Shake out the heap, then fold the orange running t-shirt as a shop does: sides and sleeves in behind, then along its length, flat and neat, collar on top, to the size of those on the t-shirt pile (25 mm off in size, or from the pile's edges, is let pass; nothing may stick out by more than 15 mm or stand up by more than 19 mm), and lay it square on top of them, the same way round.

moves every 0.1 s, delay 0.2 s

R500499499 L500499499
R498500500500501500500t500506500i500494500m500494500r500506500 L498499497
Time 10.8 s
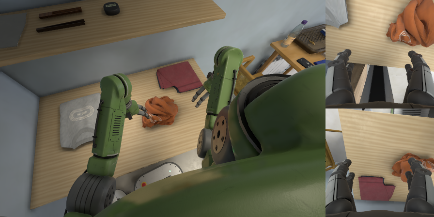C561 R560650352500600500410500457126t518426647i518574647m482574647r482426647e543613281 L465650320500600500590500543126t518574647i518426647m482426647r482574647e455611247 E475562

R495502502500503500500t500512500i500489500m500489500r500511500 L494500495
R491506505500506500500t500511500i500489500m500489500r500511500e500501502 L489500492e497505493
R488509507500509500500t500509499i500489499m500489499r500511499 L484500489e496505490
R484511509501511500500t500506500i500489500m500489500r500511500e499504503 L480500486e495503487
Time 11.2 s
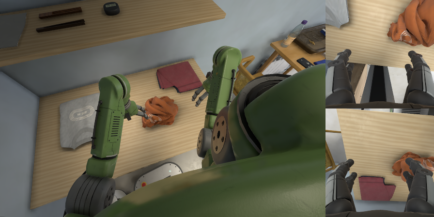C561 R558651353500600499408500461111t518437647i518564647m482564647r482436647e543613282 L463650318500600500590500543126t518574647i518426647m482426647r482574647e454611246 E475562

R482512512501513500500t500505500i500489500m500489500r500511500e499501501 L477500484e495503485
R481512513501514500500t500506500i500488500m500488500r500512500e499497503 L475500483e496504485
R480513513500514500500t500507500i500489500m500489500r500511500 L474501482
R480513513500514500500t500508500i500490500m500490500r500510500 L475501483
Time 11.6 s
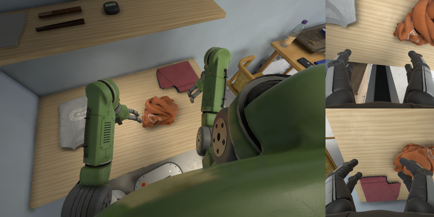C561 R551657358500600500402500479091t518444647i518551647m482551647r482449647e543613284 L454650313500600500590500543126t518574647i518426647m482426647r482574647e452613240 E475562

R480514514501514500500t500508500i500495500m500495500r500505500 L475501483
R481514513501514500500t500508500i500496500m500496500r500504500e498507506 L475501483e499502487
R481514513501514500500t500501500i500499500m500499500r500501500e498500504 L475500483e500503488
R481513513501514501500t500507500i500483498m500483498r500517498 L476500483
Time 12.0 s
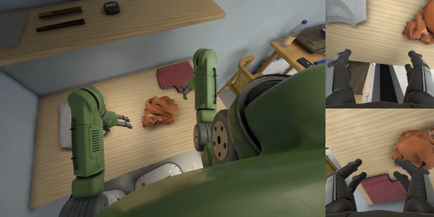C561 R542663365501600500400501499072t518454647i518542647m482542647r482458647e541617289 L443650306500600500590500543126t518574647i518426647m482426647r482574647e451613233 E475562

R480513513500514501500t500501500i500499500m500499500r500501500 L476501483
R481514513500514500500i500499500m500499500r500501500 L475501483
R481514514501514500500t500502500i500507501m500507501r500493501 L475501483
R480513514501514500500i500504500m500504500r500496500e497505507 L475500483e502502494
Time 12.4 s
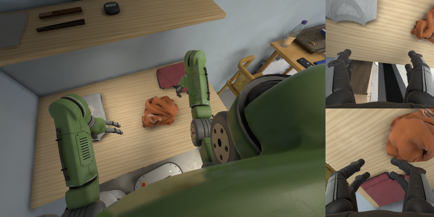C561 R534669371500600499402501520063t518457647i518536647m482536647r482464647e539618295 L433651299500600500590500543126t518574647i518426647m482426647r482574647e452613229 E475562

R481513513501514500500 L475500484
R482512512500514501500 L477500484
R484511511501512501500 L480501485
R488509508501509500500 L484501488
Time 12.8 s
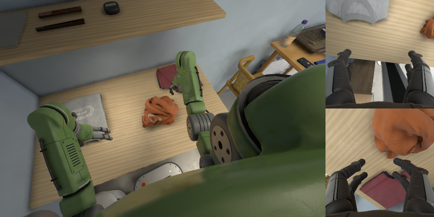C561 R526675377500600499408501540064t518460647i518540647m482540647r482460647e537620301 L422651292500600500590500543126t518574647i518426647m482426647r482574647e453613226 E475562

R491506505501507500500 L488500492
R495503503 L493499495
R498501501
L500500498
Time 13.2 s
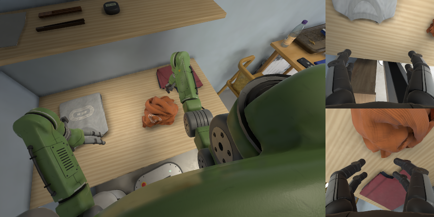C561 R522678380500600500413500549065t518460647i518540647m482540647r482460647e535621304 L417651289500600500590500543126t518574647i518426647m482426647r482574647e454613225 E475562

R500499499500500500500
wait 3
Re500521501
R501499498
hold
hold
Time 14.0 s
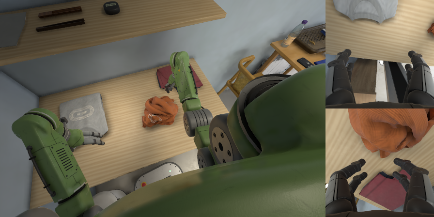C561 R522678380500600500413500549065t518460647i518540647m482540647r482460647e535621304 L417651288500600500590500543126t518574647i518426647m482426647r482574647e454613225 E475562

Ri500499500m500499500r500501500
R500502500t500505500i500495500m500495500r500505500
R499506501
R498512502t500505500i500495500m500495500r500505500
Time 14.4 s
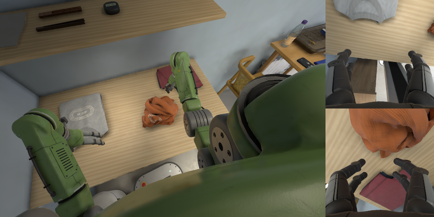C561 R522678380500600500413500549063t518461647i518539647m482539647r482461647e535621304 L417651289500600500590500543126t518574647i518426647m482426647r482574647e454613225 E475562

R497516503t500504499i500493499m500493499r500507499
R497520503t500512497i500482496m500482496r500518496
R497522503t500501500i500499500m500499500r500501500
R498523502i500504501m500504501r500496501
